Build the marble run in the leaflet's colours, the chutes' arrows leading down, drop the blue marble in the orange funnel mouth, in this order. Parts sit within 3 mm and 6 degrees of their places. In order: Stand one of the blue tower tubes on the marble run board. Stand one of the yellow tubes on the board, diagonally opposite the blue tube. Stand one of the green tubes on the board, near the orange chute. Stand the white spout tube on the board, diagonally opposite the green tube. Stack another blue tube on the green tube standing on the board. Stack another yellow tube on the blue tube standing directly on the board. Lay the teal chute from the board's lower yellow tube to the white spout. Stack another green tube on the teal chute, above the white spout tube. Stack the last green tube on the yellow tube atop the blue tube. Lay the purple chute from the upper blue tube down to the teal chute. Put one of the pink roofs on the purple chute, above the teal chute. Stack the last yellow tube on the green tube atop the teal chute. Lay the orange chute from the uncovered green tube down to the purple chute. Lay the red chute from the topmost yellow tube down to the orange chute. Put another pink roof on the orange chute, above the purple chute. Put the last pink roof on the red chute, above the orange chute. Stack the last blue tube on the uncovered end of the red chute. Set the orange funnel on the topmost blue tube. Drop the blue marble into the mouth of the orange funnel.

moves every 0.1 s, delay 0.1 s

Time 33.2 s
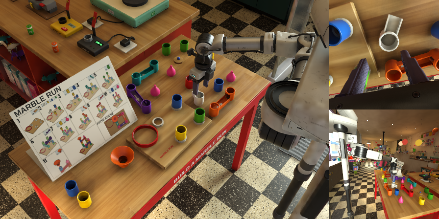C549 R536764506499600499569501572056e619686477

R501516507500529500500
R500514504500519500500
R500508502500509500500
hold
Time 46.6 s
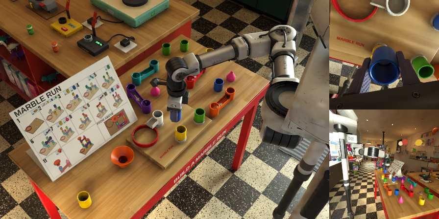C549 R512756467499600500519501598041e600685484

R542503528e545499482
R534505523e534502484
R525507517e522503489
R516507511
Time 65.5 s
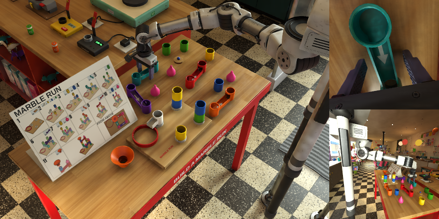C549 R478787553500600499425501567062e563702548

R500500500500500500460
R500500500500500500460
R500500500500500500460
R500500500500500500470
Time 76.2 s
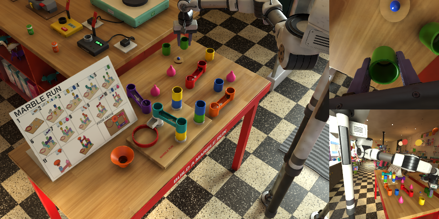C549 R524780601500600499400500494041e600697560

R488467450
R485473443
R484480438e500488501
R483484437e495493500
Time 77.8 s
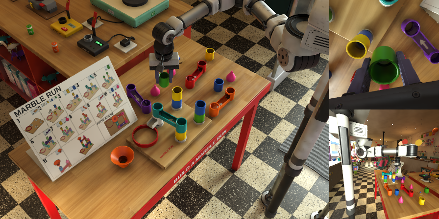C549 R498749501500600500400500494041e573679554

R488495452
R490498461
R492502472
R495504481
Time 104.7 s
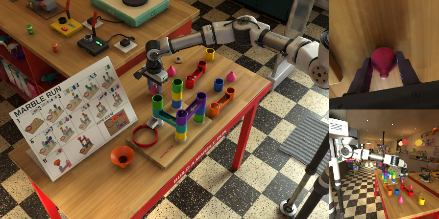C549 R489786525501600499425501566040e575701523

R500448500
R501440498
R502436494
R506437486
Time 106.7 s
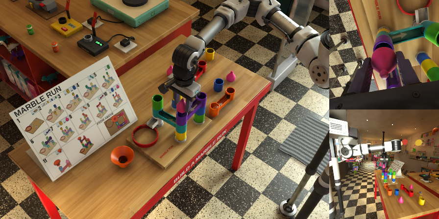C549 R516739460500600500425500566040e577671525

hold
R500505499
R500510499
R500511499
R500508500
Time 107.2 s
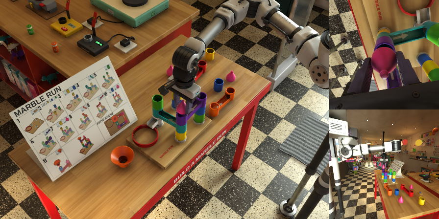C549 R516741459500600499425500566040e576672525

R500506500
R500505500
R500505500
R500505500
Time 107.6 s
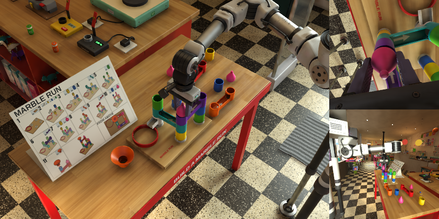C549 R516744459500600499425500566040e576673525

R500505500
R500504500
hold
hold
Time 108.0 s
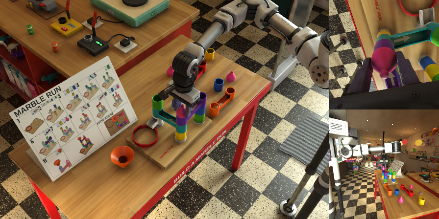C549 R516746459500600499425500566040e576674525

hold
hold
hold
R500502500500500500528
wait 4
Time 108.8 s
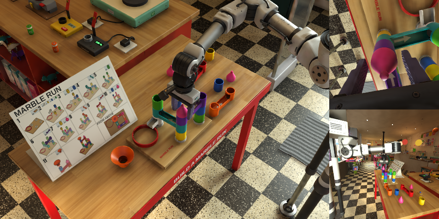C549 R516746459500600499425500566065e576674525

hold
R500498500
R500487500
R501475502
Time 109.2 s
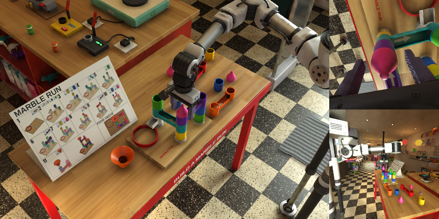C549 R516746459500600499425500566068e576674525

R505470513
R509473527
R513487544
R517502556500500500500
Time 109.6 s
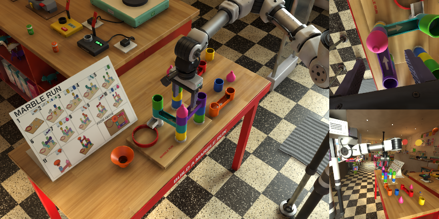C549 R518734467499600500425500566068e581669528

R519512561
R520514562e548511520
R520514562e546512516
R520514562e545511513
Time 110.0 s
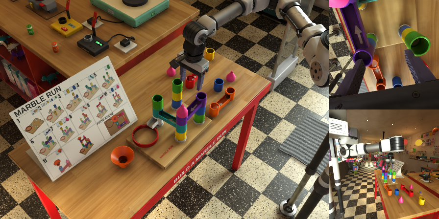C549 R526739492499600499425500566068e601671537

R520514561
R519514562
R519515562
R519515562
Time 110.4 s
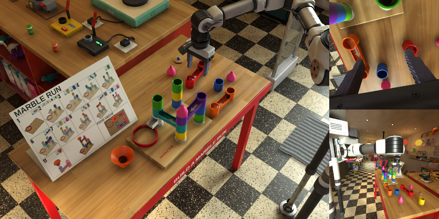C549 R534745517499600499425500566068e618675541

R519514561
R520514561
R520514561
R519515562
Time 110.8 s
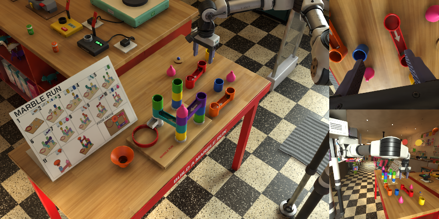C549 R541750540499600499425500566068e630679542

R519516562
R519517560
R518519556
R516521551
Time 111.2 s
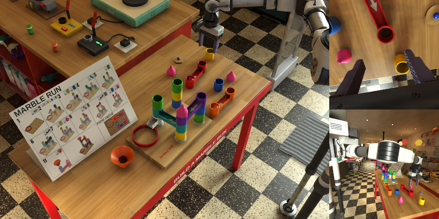C549 R549758568499600499425500566068e634683542

R512523541
R509523532
R505521519
R502518510
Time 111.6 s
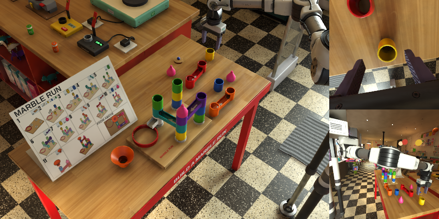C549 R554767583499600498425501566068e632689542

R500511504
hold
hold
hold
R500511499
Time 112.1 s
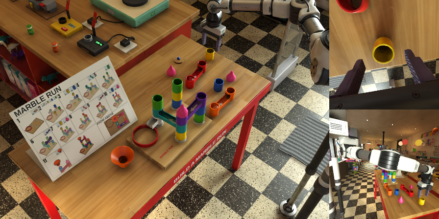C549 R555772586499600499425500566068e631692542

R500523499
R500529499
R500527500
R500520500
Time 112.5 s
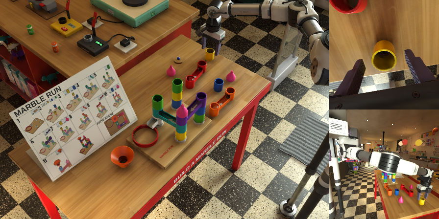C549 R555779585499600499425500566068e630696542

R500514500
hold
R500502500
hold
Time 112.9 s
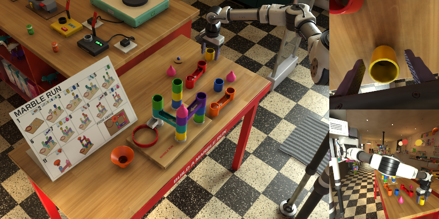C549 R555785585499600499425500566068e628699541

hold
R500500500500500500460
R500500500500500500460
R500500500500500500460
R500500500500500500460
R500500500500500500460
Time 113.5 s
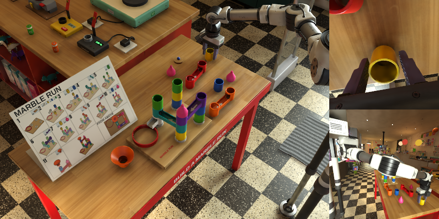C549 R555785585499600499425500566050e628699541

R500500500500500500490
R499493499500500500490
R497479497500500500490
R491466489
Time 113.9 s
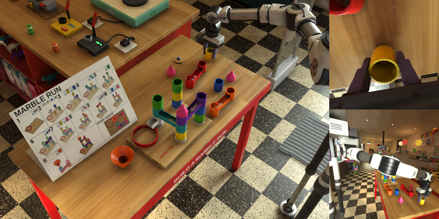C549 R554784585499600499425500566041e628699541

R482459478
R472460466e493482502
R464465458
R461472454
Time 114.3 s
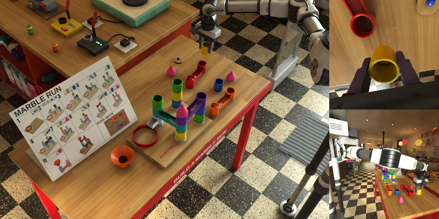C549 R548769577499600500425500566041e629691542

R460477452
R459480451
R458482450
R458482450
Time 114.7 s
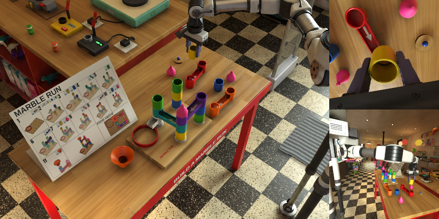C549 R529757555500600500425500566041e619685542

R458482450
R459482450
R462483448
R464482446
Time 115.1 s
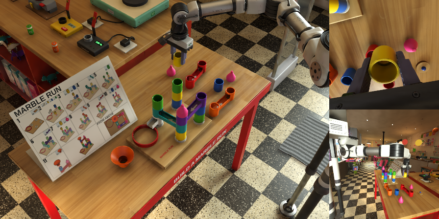C549 R514751537500600500425500566041e603681539

R466481444
R471482443
R476483440
R481483440
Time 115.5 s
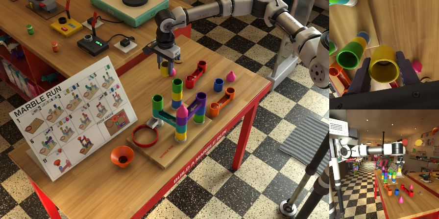C549 R501744514500600500425500566041e588677533

R486484442
R491488448
R494493456e481499487
R495498466
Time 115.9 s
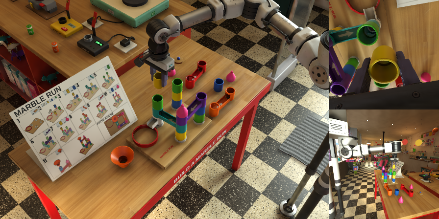C549 R494737488500600500425500566041e577673525

R496503476
R498505486
R499503494
hold
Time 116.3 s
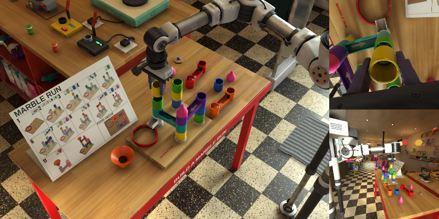C549 R493738479500600500425500566041e572674522

hold
hold
R500505501
R501510501
R501511501
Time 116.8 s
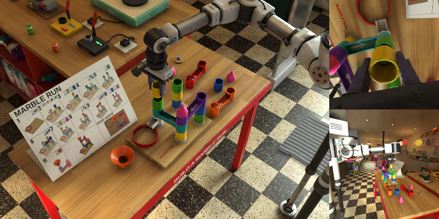C549 R493739479500600500425500566041e572675522

R500509501
R500507500
R500505500
R500505500
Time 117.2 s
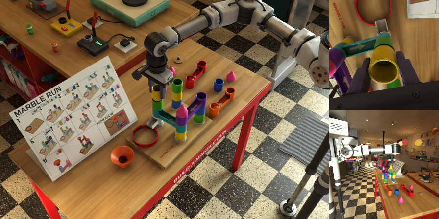C549 R493743479500600500425500566041e572677522

R500505500
R500505500
R500503500
R500502500
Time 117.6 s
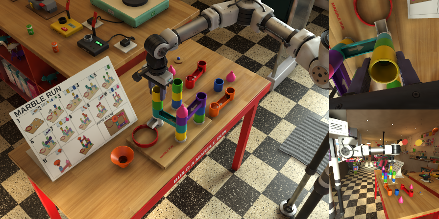C549 R493744479500600500425500566041e572678522

hold
hold
R500502500500500500521
hold
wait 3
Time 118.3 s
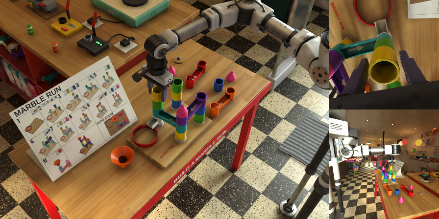C549 R493745479500600500425500566052e572678522

R500499500
R500492500
R500478500
R506469508
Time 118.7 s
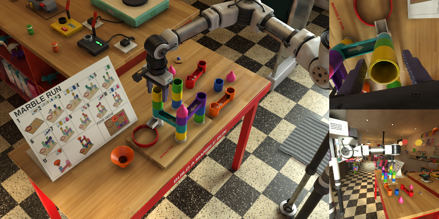C549 R493744479500600500425500566062e572677522

R516468524
R529480538
R539495545
R548510541500499499500
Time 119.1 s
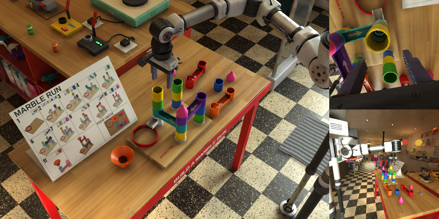C549 R499732488500600500425500566062e580671527

R555519531
R559526521
R560530515
R560532511e555517513
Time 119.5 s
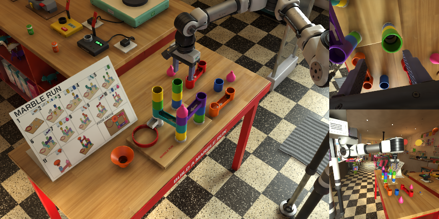C549 R521739501499600500424500565062e603673538

R560534507e555518509
R557536505
R552536505500499500500
R543535505
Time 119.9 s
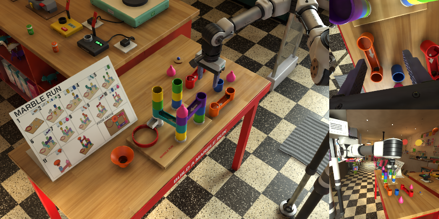C549 R545753505499600500424499566062e626680542

R533533503
R522529502
R512524501
R506516501
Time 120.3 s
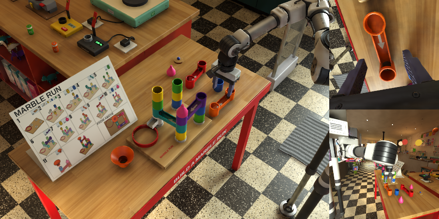C549 R559766506498600500424499565062e640685542

R502507500
hold
hold
hold
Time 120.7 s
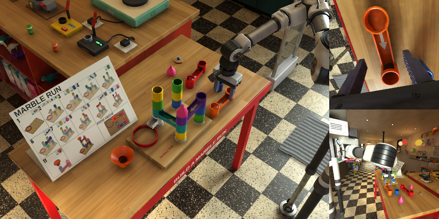C549 R561770506498600500424499565062e641687542

R500512501
R500525501
R499532500
R499530499
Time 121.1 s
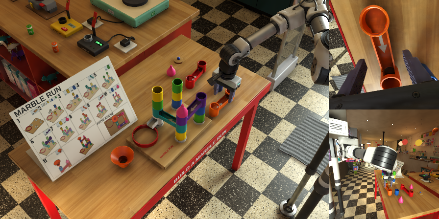C549 R561777506499600500424499565062e640690542

R500522500
R500514500
R500507500
hold
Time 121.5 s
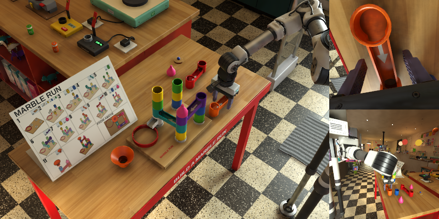C549 R560785506499600500424499565062e638695541

hold
hold
R500500500499500499460
R500500500499500499460
R500500500500500500460
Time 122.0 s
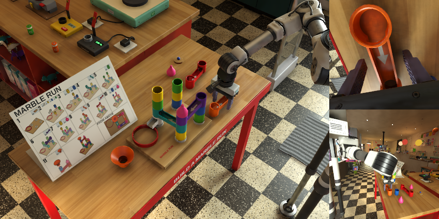C549 R560785506499600499424500565062e638695541

hold
R501500500500500500460
R500500500500500500463
Re502502500
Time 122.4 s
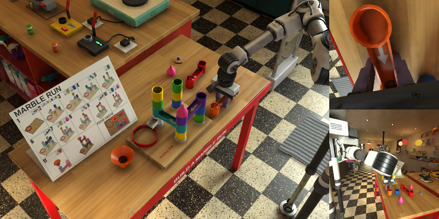C549 R560785506499600499424500565030e638695541

R500500500
R500492500500503500500
R500478500500506500500
R500461500500513500500
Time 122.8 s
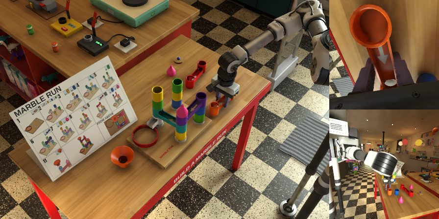C549 R560784506499600499425500566030e639695541

R500446500500523500500e510479500
R498437500500532500500e510477500
R496435499500537500500
R491438497500540499500
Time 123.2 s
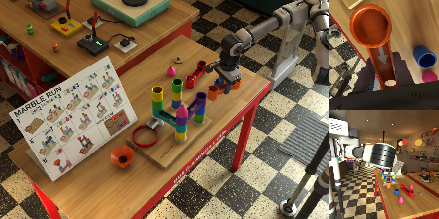C549 R560760506498600500454499589030e642687541

R485442495499541499500
R474449491499541500500
R462459485500541500500
R452475481500540500500
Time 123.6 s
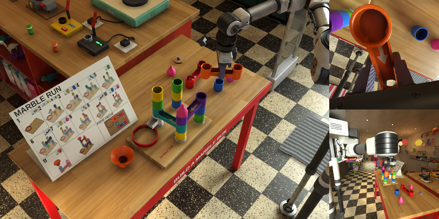C549 R555740504499600499503501600030e637676542

R446491479500537500500
R447502480500530500500
R455507482500523500500
R467509487501516501500
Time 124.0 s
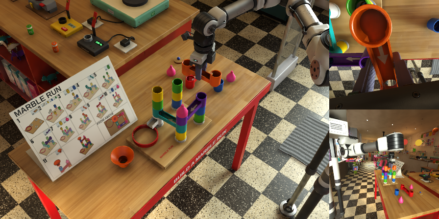C549 R534734496501600499553500585030e612670540

R478510492501509501500
R488509496500504501500
R495505499
hold
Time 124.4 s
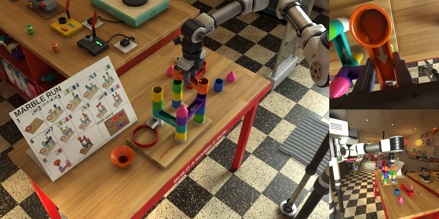C549 R524738492500600499566500575030e601671537

hold
R500505499
R500510499
R500511499
R500509500e500507501
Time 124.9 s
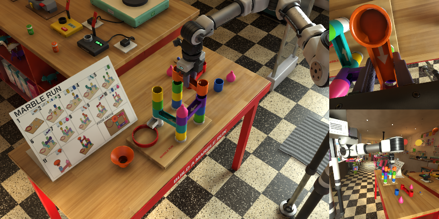C549 R524741492500600499566500575030e601672537

R500507500e500507501
R500506500
R500505500
R500505500
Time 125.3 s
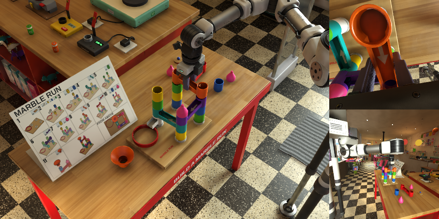C549 R524744492500600499566501575030e600675537

R500504500
R500503500
R500502500
hold
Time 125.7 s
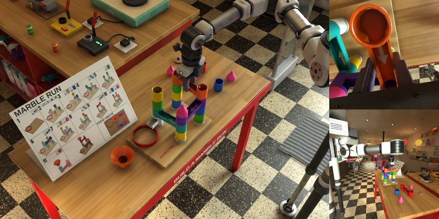C549 R524745492500600499566501575030e600676537

hold
R500500500
hold
hold
hold
R500500500500500500532
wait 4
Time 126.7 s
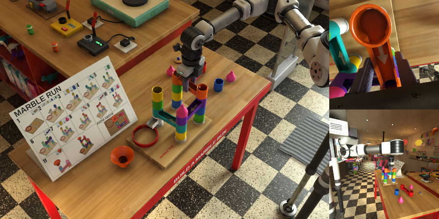C549 R524745492500600499566501575044e600676537

hold
hold
hold
R500495500
R500482500
